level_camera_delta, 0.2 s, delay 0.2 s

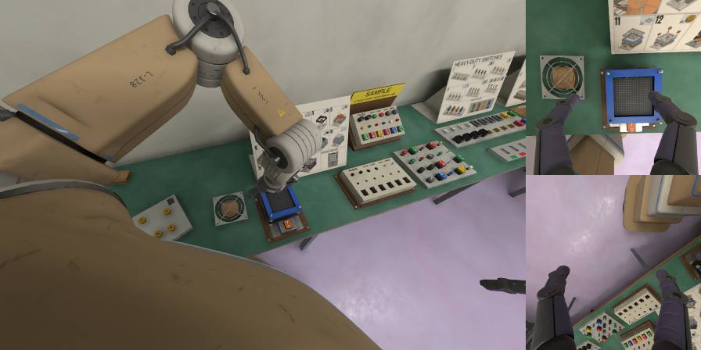R 440 338 -18, 0 100 0, -88 0 47, 126, tips 0 -74 146, 0 74 147. L 17 509 290, -9 96 28, 95 0 30, 104, tips 0 61 146, 0 -60 147. Base. Head 28 55. Camera 650, 0 82 57, 100 0 0

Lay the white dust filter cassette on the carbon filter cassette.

R500500500500500500500i500500500 L492500501500500500501t500500500i500500500 B500500500
